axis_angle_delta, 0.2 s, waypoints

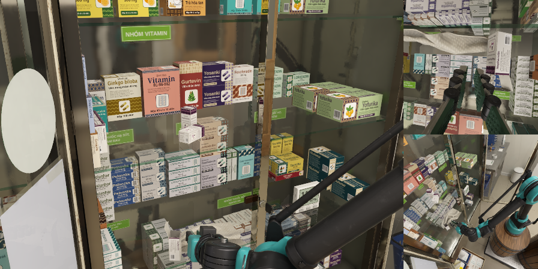R 762 255 80, 91 -19 -37, 25 96 13, 14. Camera -4 597 654, 85 -40 -33, -43 -90 0

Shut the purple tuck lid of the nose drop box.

position: 2.2 -0.5 -1.1; rotation: -0.15 -0.99 0.00 6.8
